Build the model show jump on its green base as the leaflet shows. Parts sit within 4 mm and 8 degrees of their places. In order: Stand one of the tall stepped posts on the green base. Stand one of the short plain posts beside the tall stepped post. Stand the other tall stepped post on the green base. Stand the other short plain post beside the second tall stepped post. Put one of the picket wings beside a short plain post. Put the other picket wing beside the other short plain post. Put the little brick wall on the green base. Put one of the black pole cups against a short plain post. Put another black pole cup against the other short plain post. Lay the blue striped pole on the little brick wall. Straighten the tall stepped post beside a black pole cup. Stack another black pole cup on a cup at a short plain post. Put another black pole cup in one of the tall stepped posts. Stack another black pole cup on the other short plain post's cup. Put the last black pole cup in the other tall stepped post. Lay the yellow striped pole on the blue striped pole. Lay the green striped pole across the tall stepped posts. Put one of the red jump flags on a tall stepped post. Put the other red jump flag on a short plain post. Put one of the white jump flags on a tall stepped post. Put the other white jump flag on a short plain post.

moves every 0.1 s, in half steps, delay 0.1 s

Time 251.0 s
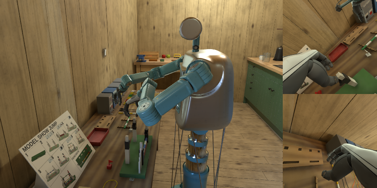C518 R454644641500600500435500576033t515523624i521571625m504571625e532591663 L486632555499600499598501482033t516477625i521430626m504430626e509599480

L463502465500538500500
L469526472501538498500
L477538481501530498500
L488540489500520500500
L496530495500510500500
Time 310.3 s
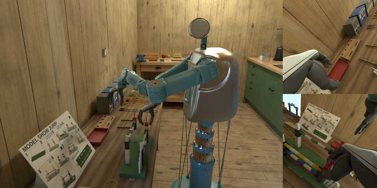C518 R507646553498595469400500507033t515523624i521570625m504571626e540600640 L460620574500600500589500454056t515488624i521418625m504417625e519579501

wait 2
R500498500
R500490500
R500476500
R499456504503496500500
R500436507504490501500
R499434532506484499500e478462536
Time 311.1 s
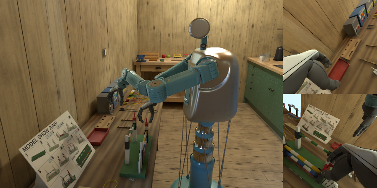C518 R507641554498595470400500506033t515523624i521570625m504571626e539598640 L460620574500600500589500454056t515488624i521418625m504417625e519579501

R498452570508480499500e482464574
R496474599510478500500e492472601
R496492609510478500500e505478611
R496500609510478500500e515478614
R496504609510478500500e525476611
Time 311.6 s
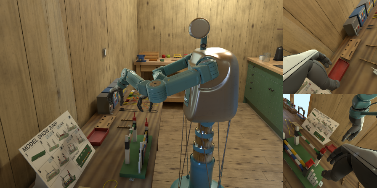C518 R507631573502597477401500489033t515523624i521570625m504571626e536590660 L460620574500600500589500454056t515488624i521418625m504417625e519579501

R496506609509478502500e533474607 L505506504
R496506609510476503500e541472603 L510518513497500500500
R498506610510476503500e550468597 L518536526493502502500
R498506610510478503500e555466591 L527552537491502506500
R498508610509478502500e561468583 L534566545487500508500
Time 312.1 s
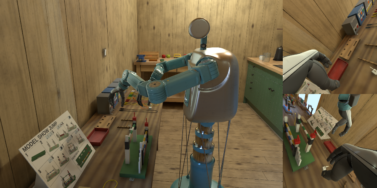C518 R506632602504599486405500468033t515523624i521570625m504571626e545583688 L462624577499600498589499454056t515488624i521418625m504417625e519581503

R496508609510478503500e564466578 L537576550484500508500
R496508609509478504500e567464567 L539578554486500509500
R499512609509478504500 L541580555487500508500
R499522602509478504500 L541580553487500508500
R498538590508478503500 L538580553484502508500
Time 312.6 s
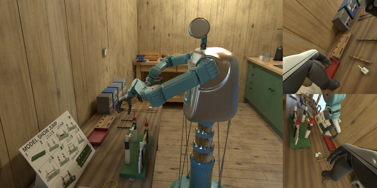C518 R505634632502600495414500450033t515523624i521570625m504571626e563574708 L471643590493599485589500454056t515488624i521418625m504417625e520590516

R497546568506482505500 L536578549486502509500e514534568
R500544537 L532574544487500508500e517530565
R500532513503496500500 L525562533491500506500
L514546521
L507528508
